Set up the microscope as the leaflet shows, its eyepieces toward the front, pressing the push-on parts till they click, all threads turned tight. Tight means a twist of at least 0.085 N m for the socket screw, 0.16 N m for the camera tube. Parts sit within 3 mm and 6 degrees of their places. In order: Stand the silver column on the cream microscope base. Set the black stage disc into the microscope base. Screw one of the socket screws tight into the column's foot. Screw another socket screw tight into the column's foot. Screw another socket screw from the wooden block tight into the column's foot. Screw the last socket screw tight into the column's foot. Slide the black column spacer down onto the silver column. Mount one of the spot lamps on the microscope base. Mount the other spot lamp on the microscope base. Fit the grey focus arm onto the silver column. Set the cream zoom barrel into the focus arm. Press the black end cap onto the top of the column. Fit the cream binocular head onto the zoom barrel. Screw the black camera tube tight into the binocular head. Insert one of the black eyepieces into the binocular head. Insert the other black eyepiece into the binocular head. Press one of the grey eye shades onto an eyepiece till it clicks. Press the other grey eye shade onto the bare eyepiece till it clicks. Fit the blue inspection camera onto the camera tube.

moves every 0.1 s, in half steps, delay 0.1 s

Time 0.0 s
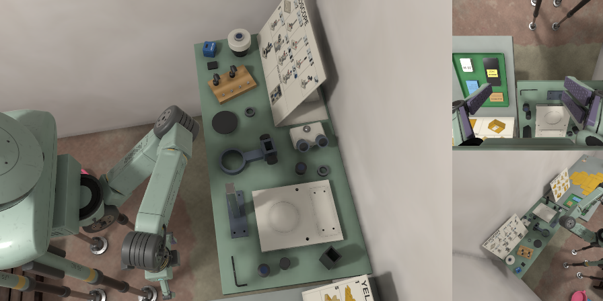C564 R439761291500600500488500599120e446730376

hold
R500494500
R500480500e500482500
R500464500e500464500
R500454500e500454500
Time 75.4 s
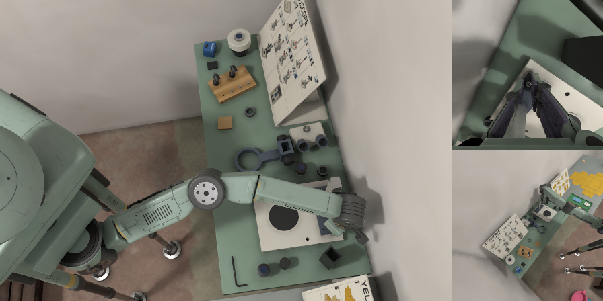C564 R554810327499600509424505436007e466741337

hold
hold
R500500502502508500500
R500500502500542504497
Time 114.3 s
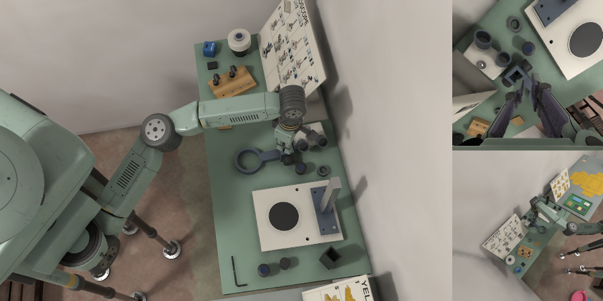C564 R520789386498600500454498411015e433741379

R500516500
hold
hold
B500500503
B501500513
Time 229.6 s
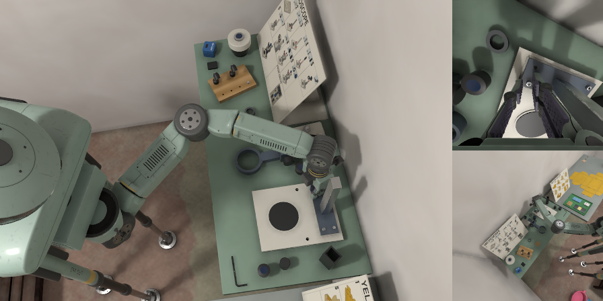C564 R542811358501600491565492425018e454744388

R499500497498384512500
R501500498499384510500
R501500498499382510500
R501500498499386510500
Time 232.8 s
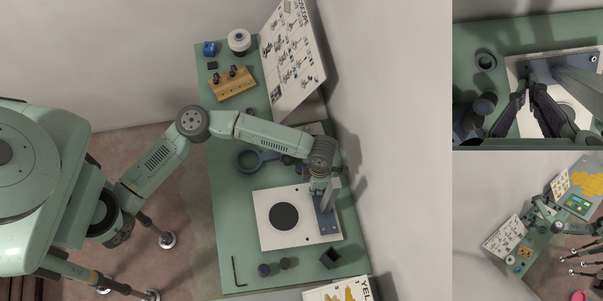C564 R542810358501600491479492402004e455749388

R500502500501610490512
R498502499500570494500
R497502501499528497500
hold
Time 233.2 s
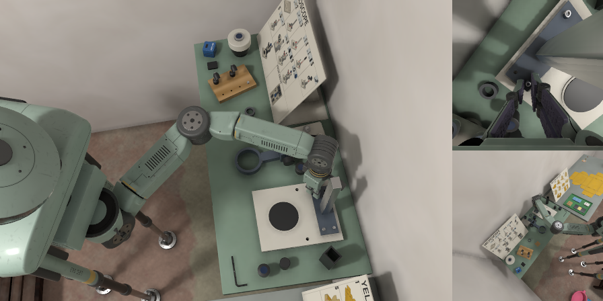C564 R542811358501600491433494426018e455751389

hold
hold
R500500500499454504500
R500500500500408508500
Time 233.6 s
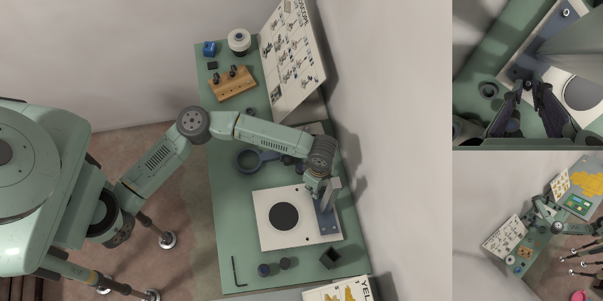C564 R542811358501600491441493420018e455750389

R498500499499384510500
R498500499499384510500
R497500501498384512500
R498500499498384512500
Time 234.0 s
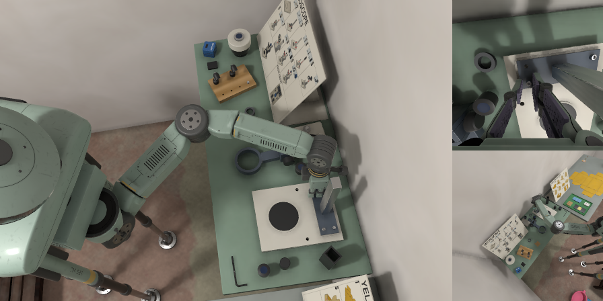C564 R542811358501600491530491405018e454747389

R499500497499384510500
R499500497499386510500
R501500498499384510500
R501500498499382510500
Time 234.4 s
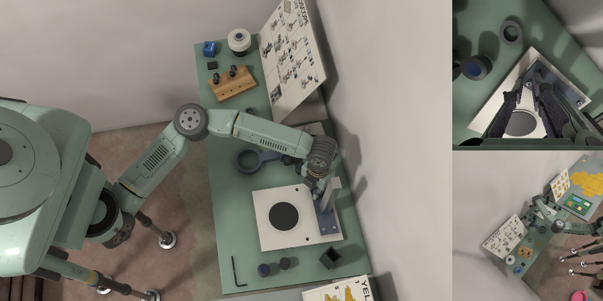C564 R542811358501600491585494447018e454744388

R501500498499382510500
R501500498497384510500
R500500500496382511500
R501500498498382512500
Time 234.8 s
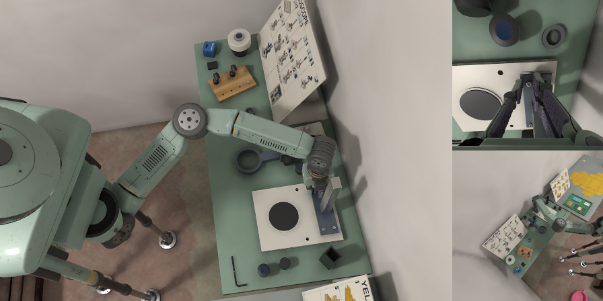C564 R542810357502600491596501528018e454739386

R501500498498384512500
R503500499499392510500
R502502501500432506500
R500502500499472502500
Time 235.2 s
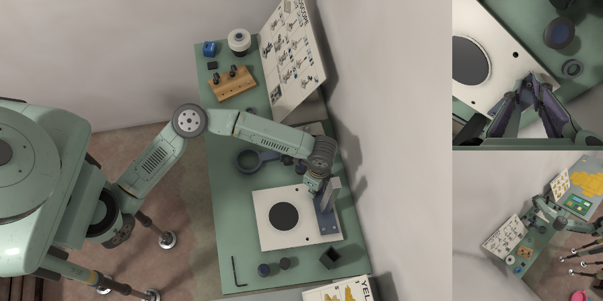C564 R542810357501600491555507583018e455735384

hold
R500502500500500500489
R500502500
hold
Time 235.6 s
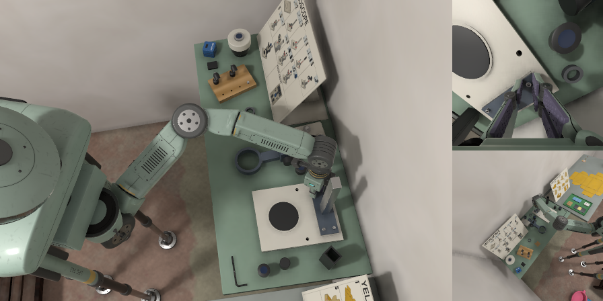C564 R542811357501600491553507585013e455735384

hold
hold
hold
R499500497500508500497
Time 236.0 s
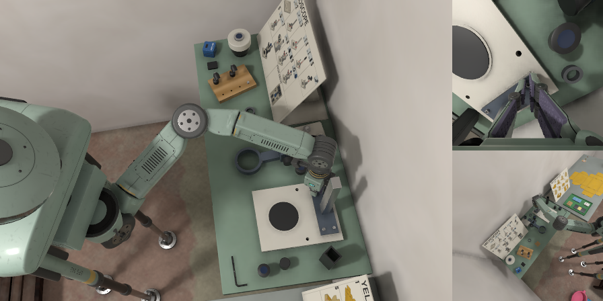C564 R542811357501600491553507584006e455735384

R498500499499546496500e500516508
R498500499500588492500
R498500499501610490500
R498500499501618490500
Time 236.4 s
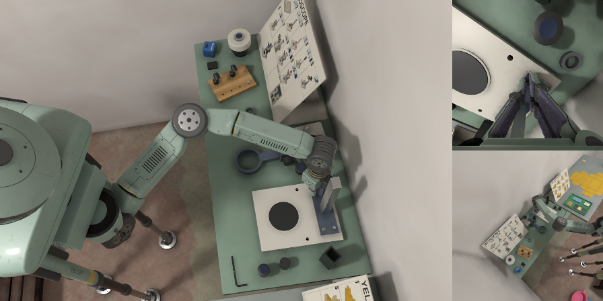C564 R542811358501600491588503548005e454739386

R498500499501618490500
R497500501501616490500
R497500501501616490500
R497500501501616490500
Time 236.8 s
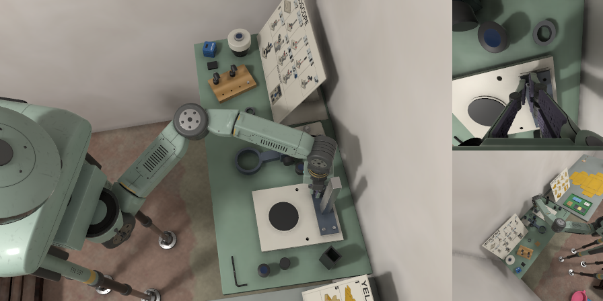C564 R542811358501600491595496468004e454743387

R497500501501616490500
R497500501499618489500
R499500502499618489500
R499500502501618490500
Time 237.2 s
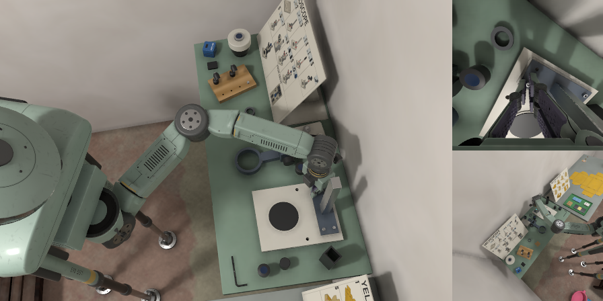C564 R542811358501600491541491409004e454747388

R500502500501618490500
R500502500501618490500
R500502500501616490500
R500502500501610490512
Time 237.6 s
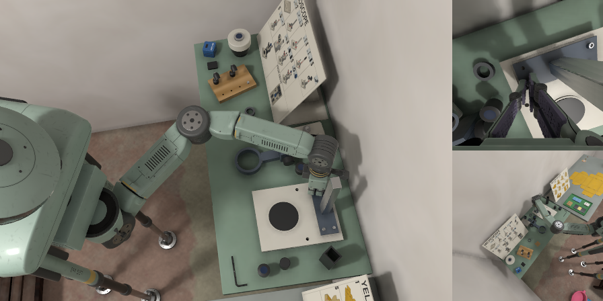C564 R543811358501600491451493413004e455750388

R497502501500570492500
R497502501499528496500
hold
hold
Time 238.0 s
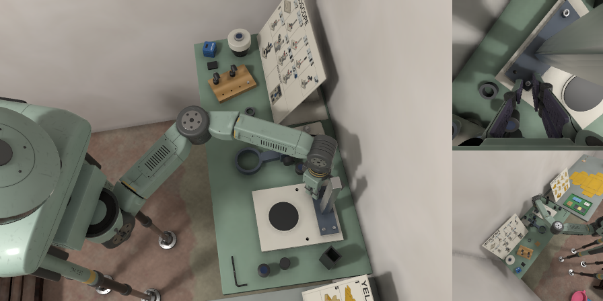C564 R542811358501600491433494426018e455751389

hold
R500500500499458504500
R500500500500416508500
R499500502499396510500
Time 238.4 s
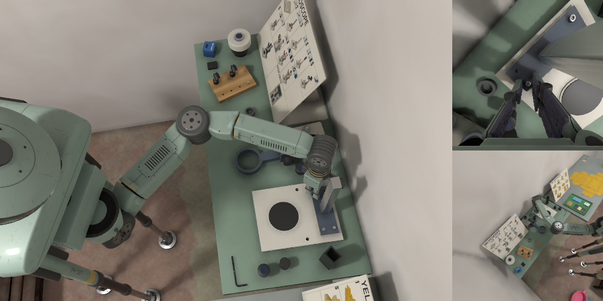C564 R542811358501600491466492406018e454750389

R498500499499396510500
R498500499499396510500
R498500499499394510500
R498498499499394510500
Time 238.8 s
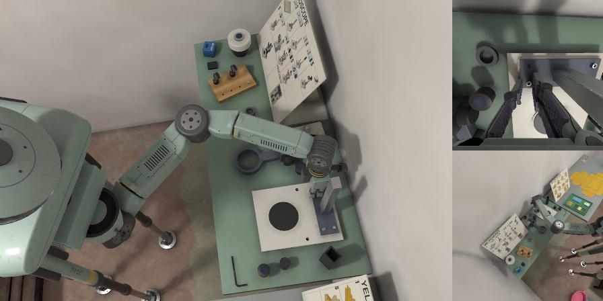C564 R542811358501600491531491405018e454747388

R498500499499396510500
R501500498500394508500
R501500498500392508500
R499500497497394510500
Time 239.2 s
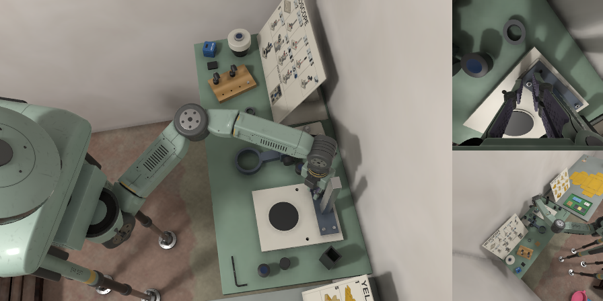C564 R542810358501600491587495452018e454743388

R499502497497400510500
R500502500498436506500
hold
R499502502500496500500
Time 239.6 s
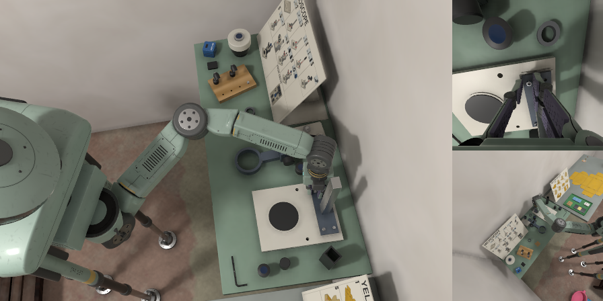C564 R542810357501600491600498497018e454741387

R500502500500500500489
hold
hold
hold
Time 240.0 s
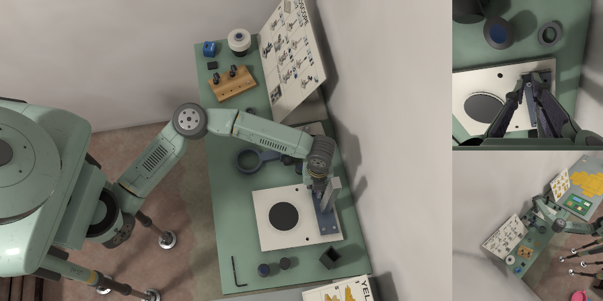C564 R542811358502600491600498497007e454741387

hold
hold
R498500499500508500500
R498500499501542498497
R497500501502580494500
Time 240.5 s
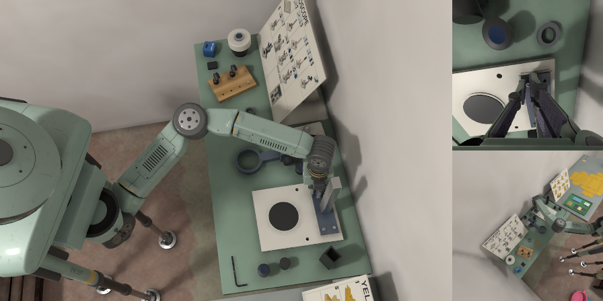C564 R542811358502600491600497493006e454742387

R497500501500604492500
R497500501500606492500
R497500501501608490500
R497500501501606490500
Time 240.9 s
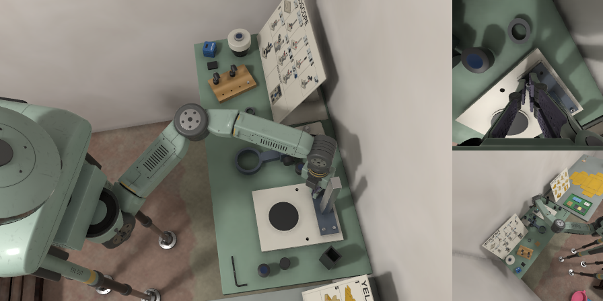C564 R542811358502600491565492424005e454745388

R497500501501610490500
R499500502502608492500
R499500502503610490500
R500500500501606490500
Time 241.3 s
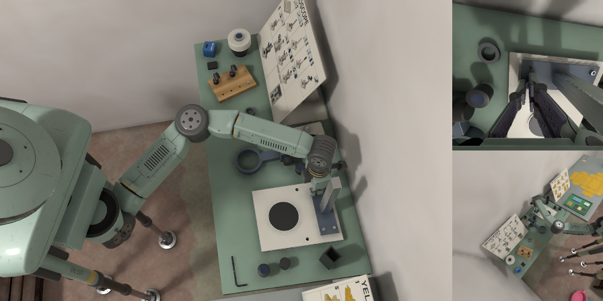C564 R542811358501600491495491401004e455748388

R500500500501608490500
R500500500500602492512
R497500501500568494500
R497502501
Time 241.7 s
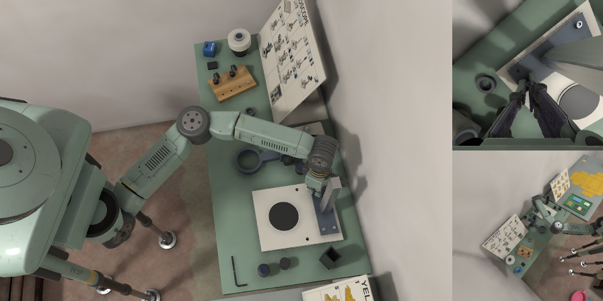C564 R543811358501600491437493422007e455751389

hold
hold
hold
hold
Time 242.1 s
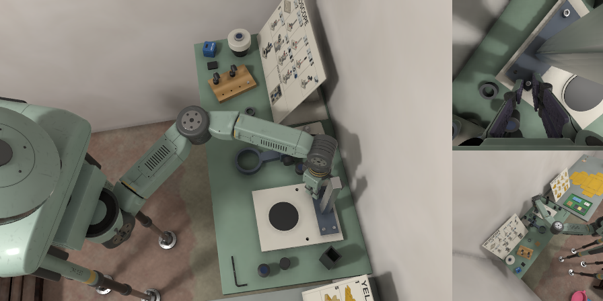C564 R542811358501600490434494425018e454751389

hold
R500500500501462504500
R500500500500422508500
R498500499499402510500
R498500499499398510500
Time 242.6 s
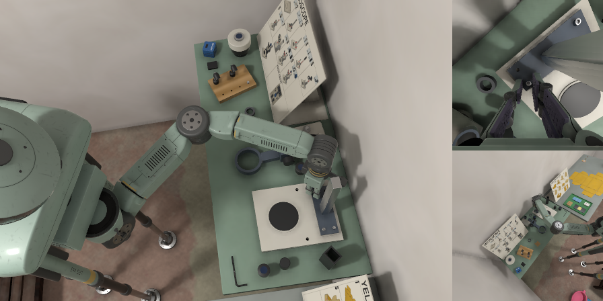C564 R542811358501600491464492407018e455749389

R498500499500400508500
R498500499500400508500
R498498499498400508500
R499498497497400510500
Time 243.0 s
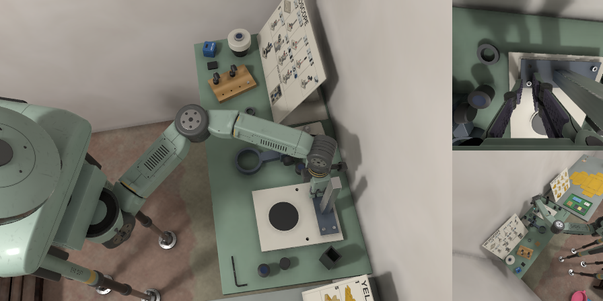C564 R542811358501600491542491410018e454746388

R501500498499398510500
R501500498499398510500
R501502498499398510500
R499502497500406508500
